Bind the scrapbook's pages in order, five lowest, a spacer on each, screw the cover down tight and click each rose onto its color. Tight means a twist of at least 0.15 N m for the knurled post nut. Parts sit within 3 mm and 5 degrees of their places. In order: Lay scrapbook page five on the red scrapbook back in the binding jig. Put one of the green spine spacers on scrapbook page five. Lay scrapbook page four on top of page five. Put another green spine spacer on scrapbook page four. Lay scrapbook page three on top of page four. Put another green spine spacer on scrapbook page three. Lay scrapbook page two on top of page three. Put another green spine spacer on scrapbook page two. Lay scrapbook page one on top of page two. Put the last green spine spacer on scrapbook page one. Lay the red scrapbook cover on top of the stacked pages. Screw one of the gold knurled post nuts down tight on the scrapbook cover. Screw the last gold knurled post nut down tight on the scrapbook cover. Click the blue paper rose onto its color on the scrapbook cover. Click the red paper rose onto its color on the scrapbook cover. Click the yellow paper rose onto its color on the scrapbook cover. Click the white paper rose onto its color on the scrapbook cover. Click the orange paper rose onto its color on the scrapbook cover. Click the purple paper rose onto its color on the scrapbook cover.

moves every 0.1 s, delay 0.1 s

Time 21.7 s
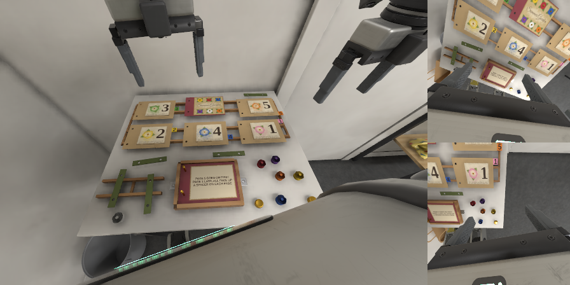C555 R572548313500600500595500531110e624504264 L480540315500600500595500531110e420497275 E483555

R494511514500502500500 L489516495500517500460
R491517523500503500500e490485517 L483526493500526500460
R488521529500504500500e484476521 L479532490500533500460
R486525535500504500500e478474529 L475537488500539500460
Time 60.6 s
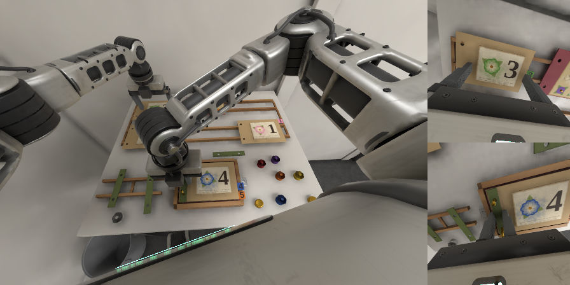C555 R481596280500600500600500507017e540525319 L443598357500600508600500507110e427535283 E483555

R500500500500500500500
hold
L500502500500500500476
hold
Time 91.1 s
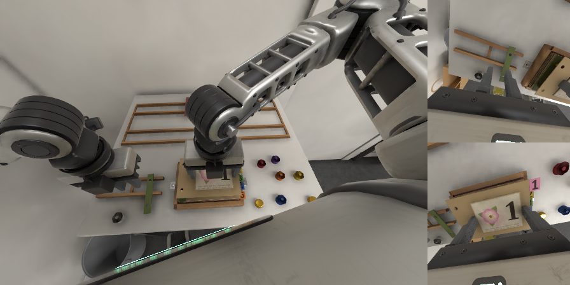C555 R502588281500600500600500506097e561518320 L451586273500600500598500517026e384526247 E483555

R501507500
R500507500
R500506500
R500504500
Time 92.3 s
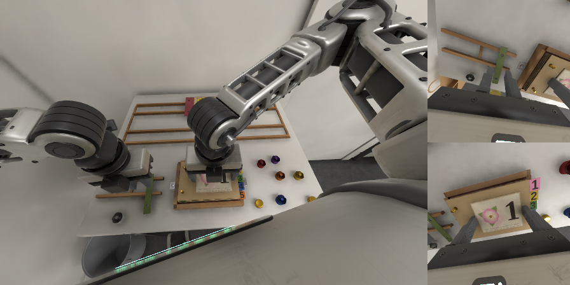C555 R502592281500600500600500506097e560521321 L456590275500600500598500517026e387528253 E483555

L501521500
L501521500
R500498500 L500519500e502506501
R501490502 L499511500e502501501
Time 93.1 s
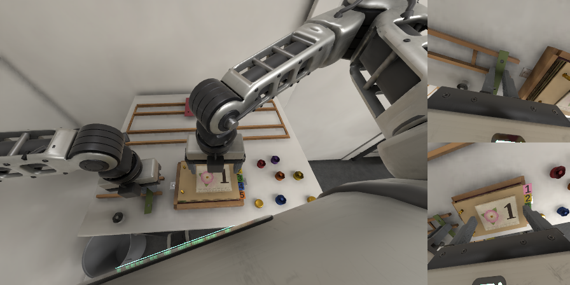C555 R503587286500600500600500501100e564518320 L457601275500600500599500517017e389534255 E483555

R511500548500516500500 L499500500
R510500552500517500500 L499491500
R507500554500518500500e515500495 L500480500
R504500554500519500500e508498497 L507471503500501500500
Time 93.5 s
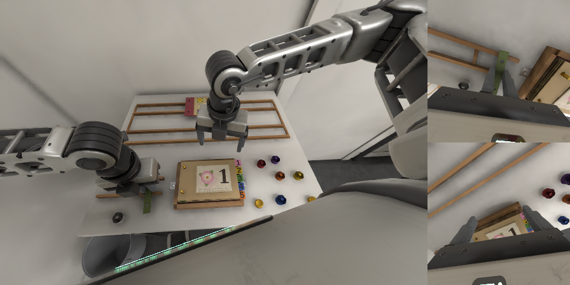C555 R507587307500600500597500477100e577519317 L457598275500600500598500517017e388533254 E483555

R501500554501519500500 L515468506500503500500
R497500553501519500500 L525478510500505500500
R493500550500518500500 L530491512500506500500
R491501543500515500500 L527499511500506500500
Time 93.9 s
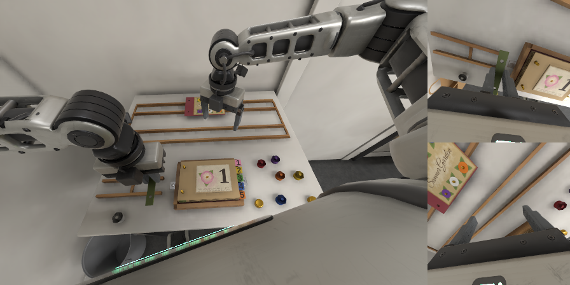C555 R506586330500600500587500451100e577518317 L464587279500600500599500512017e393527261 E483555

R491500534501513500500 L519500508500504500500
R492499525501510500500 L510500504500502500500
R493500521501508500500
R490500525501509500500
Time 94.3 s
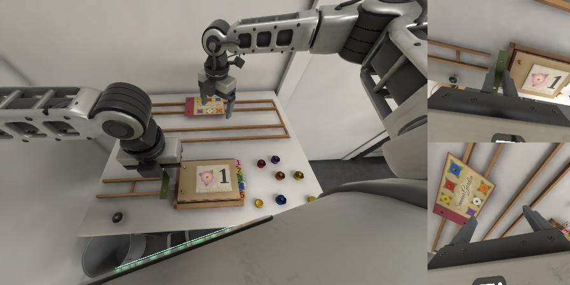C555 R503586343500600500577500436100e571520319 L471587281499600500600501507017e401528269 E483555

R485500532500513500500
R481500537500515500500
R479500537501515500500
R483500529501512500500
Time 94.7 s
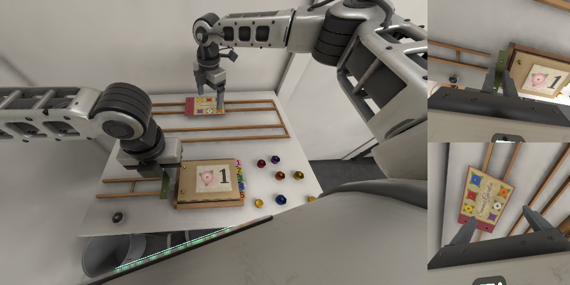C555 R496586357500600499563499422100e560521321 L471587281499600500600501507017e401528269 E483555

R488500520501509500500
R494500511
hold
R499500500500500500500
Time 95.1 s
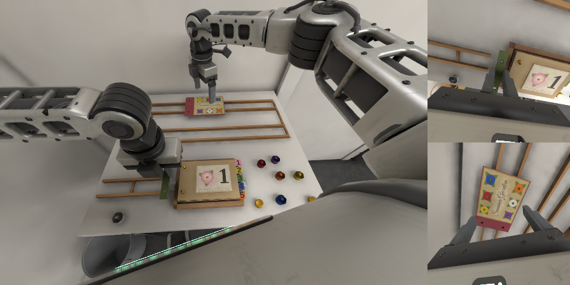C555 R492586365500600500554500416100e548523321 L471587281499600500600500507017e401528269 E483555

hold
hold
hold
L511501500
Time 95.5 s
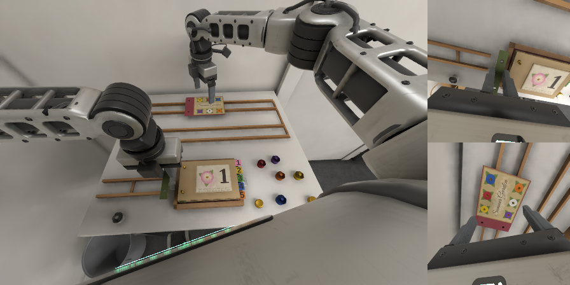C555 R491586364500600500554500416100e548523321 L471587281500600500600500507017e401528269 E483555

L522502501
L525502502
L521502501e519498513
R500500500 L512503500500500499500e510500506
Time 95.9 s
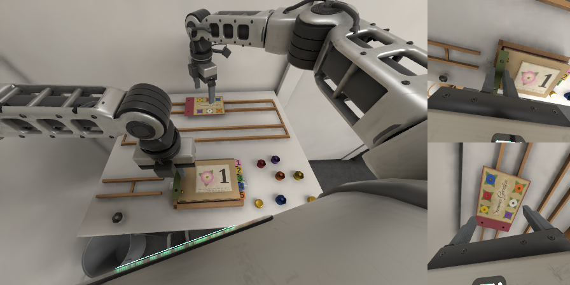C555 R491586364500600500554500416100e548523321 L479588282499600500600501507017e407529274 E483555

L504504500e502502501
L500506500
L500508500
L500508500
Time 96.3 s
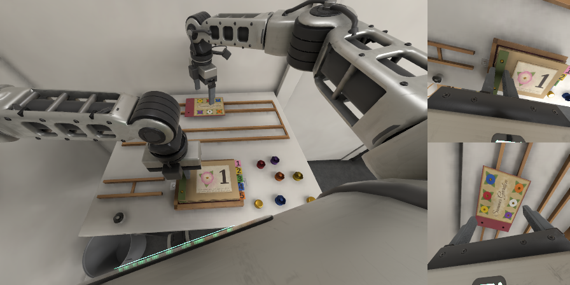C555 R491588364500600500554500416100e548524321 L481591282500600500600500507017e410530275 E483555

L500508500
hold
hold
L500500500
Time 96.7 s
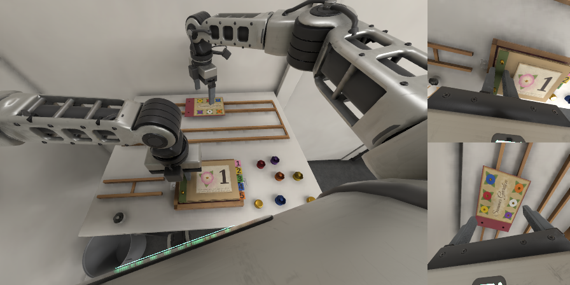C555 R491588364500600500554500416100e548524321 L481594282500600500600500507017e410532275 E483555

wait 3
R500508500
R499518500
R499525500
R499526500
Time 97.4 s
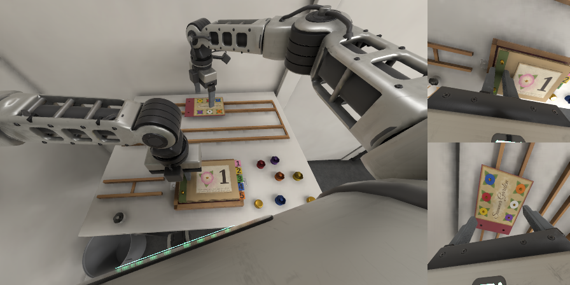C555 R491592364500600500554500416100e547526321 L481594282500600500600500507017e410532275 E483555

R500523500
R500517501
R500508500
R500503500
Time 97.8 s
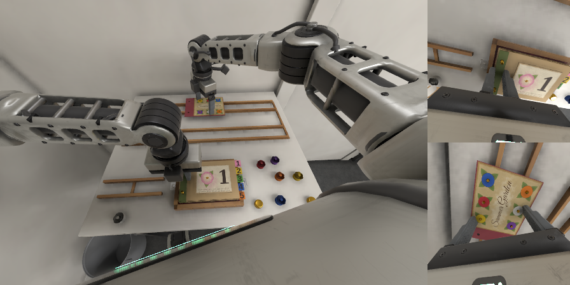C555 R491601365500600500554500416100e546531320 L481594282500600500600500507017e410532275 E483555

R500502500500500500472 L500500500500500500510
L500500500500500500509
hold
hold
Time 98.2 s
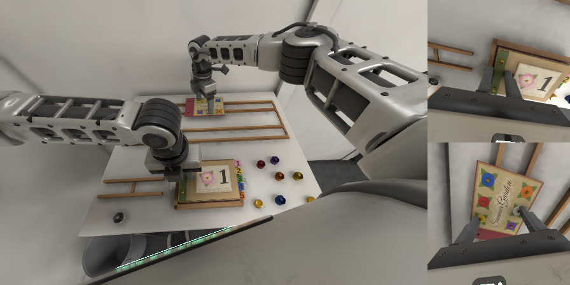C555 R491601365500600500554500416087e546531320 L481594282500600500600500507026e410532275 E483555

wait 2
R500496500 L499495500
R500485500 L496484500
R500472494 L485481498
R500465482 L468488494
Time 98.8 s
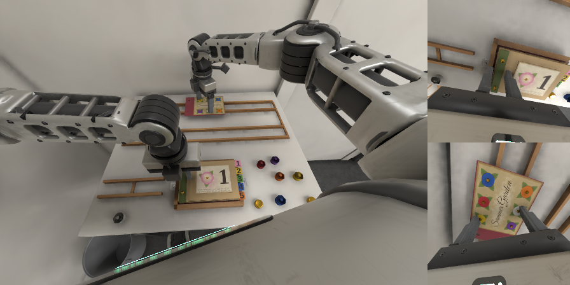C555 R491598365500600500554500416087e546529320 L481591282500600500600500507026e409530275 E483555

R501471468 L455496491
R501485454 L449499490
R501497446 L448500490
R500500444 L448500491
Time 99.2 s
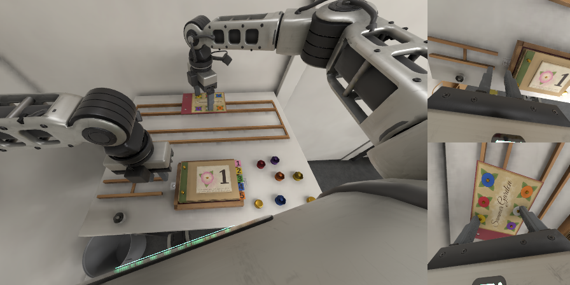C555 R492587352500600501554501416087e556522321 L464588278500600500600500507026e393528262 E483555

R500501443 L448500492
R500501443e509494499 L448500493e473495445
R501501444e505493499 L452500496e481494450
R500500444 L459500500
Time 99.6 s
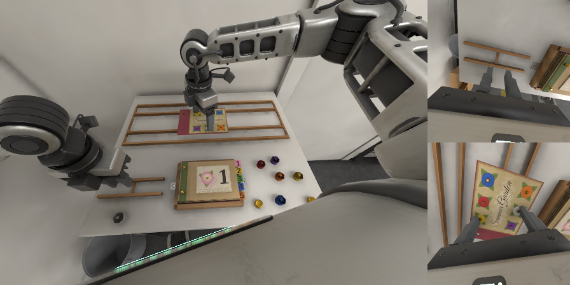C555 R492587328500600501554501416087e563520320 L441588275500600500600500507026e379527238 E483555

R500501444 L473501505
R500501445 L491500509
R501500451 L506500512
R501500459 L516500514
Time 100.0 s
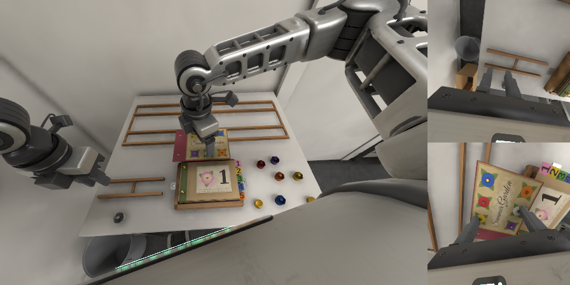C555 R493588304500600501554501416087e561519320 L430588276500600500600500507026e376526228 E483555

R500500470 L523500516
R500500480 L530500517
R500500489 L530500516
L524500513e515498529
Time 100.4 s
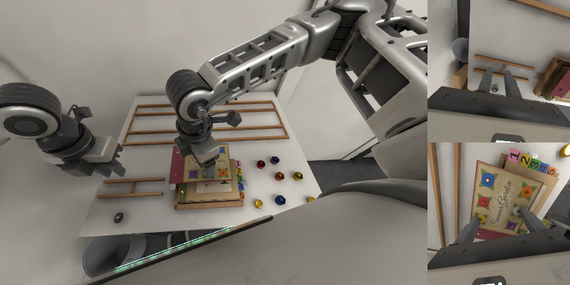C555 R493588290500600500554500416087e557519321 L439588283500600500600500507026e380527241 E483555

L514500508
L506500503
hold
hold
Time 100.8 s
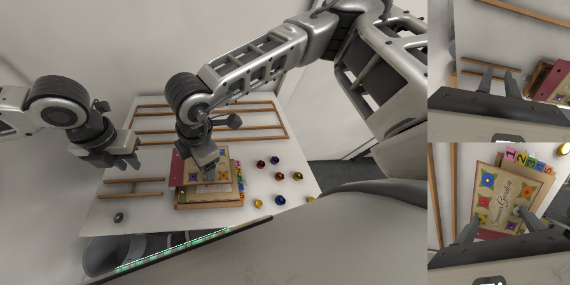C555 R493588289500600500554500416087e556519321 L446588286500600500600500507026e384526249 E483555

hold
R506501491
R511502482
R513502480e502498500
